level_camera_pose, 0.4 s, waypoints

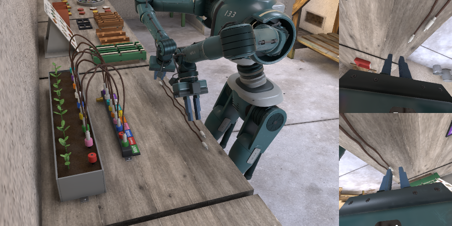R -45 656 1437, -18 84 51, -98 -13 -13, 19. L 86 614 1017, 15 86 -48, 90 9 43, 19. Base. Camera 744, 0 51 86, 100 0 0
R489664609482584551402487487019 L522653504515586452590509543019 B500500500

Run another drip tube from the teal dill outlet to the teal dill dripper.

R492672625479571568404500471019 L531670513523571433594501533019
